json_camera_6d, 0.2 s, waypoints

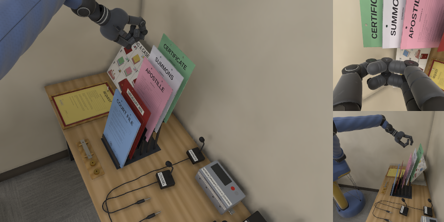R -106 -274 921, 54 18 82, -66 70 28, 0, tips 0 -17 166, 15 -25 119, -15 -25 119. Base. Camera 1014, 18 -66 -73
{"arm": {"position": [-0.106, -0.274, 0.921], "rotation": [0.524, 0.693, -0.495, -0.656, 0.699, 0.284], "gripper": 0.000, "thumb": [0.000, -0.017, 0.166], "index": [0.015, -0.025, 0.119], "middle": [-0.015, -0.025, 0.119]}, "base": [0.000, 0.000, 0.000]}

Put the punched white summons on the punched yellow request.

{"arm": {"position": [-0.037, -0.213, 0.883], "rotation": [0.520, 0.692, -0.501, -0.584, 0.716, 0.383], "gripper": 0.000, "thumb": [0.000, -0.017, 0.166], "index": [0.015, -0.025, 0.119], "middle": [-0.015, -0.025, 0.119]}, "base": [0.000, 0.000, 0.000]}
